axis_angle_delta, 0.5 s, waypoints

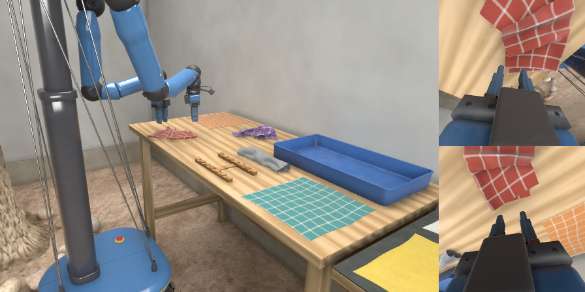R 486 60 89, 4 1 -100, 40 92 2, 34. L 368 194 62, 2 -1 -100, -90 -44 -1, 34. Base. Camera -262 -1316 478, 52 79 -32, 84 -54 1

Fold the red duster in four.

right position: 3.0 3.9 -0.7; rotation: -0.02 0.09 1.00 21.4
left position: -0.3 -0.4 -2.0; rotation: -0.06 0.35 0.93 7.6
base: 0.0 0.0 0.0
